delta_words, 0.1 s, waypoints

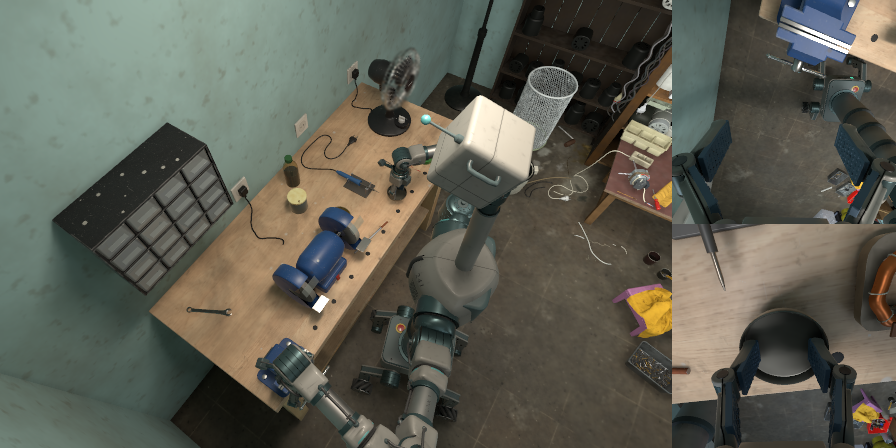R 200 1430 1017, 0 100 1, 65 0 76, 53. L -135 1149 204, 0 100 0, 29 0 96, 96. Base. Camera 1472, -4 86 52, 100 4 0

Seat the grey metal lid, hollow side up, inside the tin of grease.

R left 12 up 22 near 5 tipaway 0 close 1 L left 1 near 1 tipaway 0 B500500500
